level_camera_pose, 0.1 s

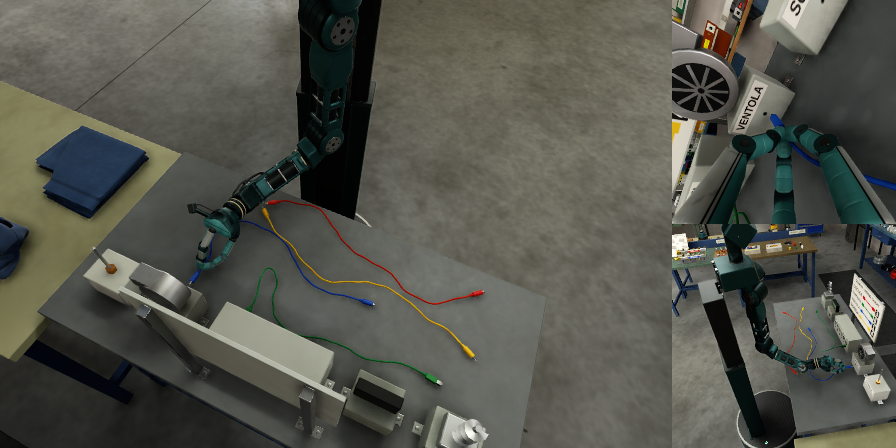R -308 985 513, -43 44 -79, 21 90 39, 0, tips 0 -5 153, 6 4 153, -6 3 152. Base. Camera 1032, 4 83 55, 100 -5 0
R423746378457544421521590539000t500500500i500500500m500500500 B500500500

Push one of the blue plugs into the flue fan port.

R424746376459544420520590539048t500532476i463478463m535479466
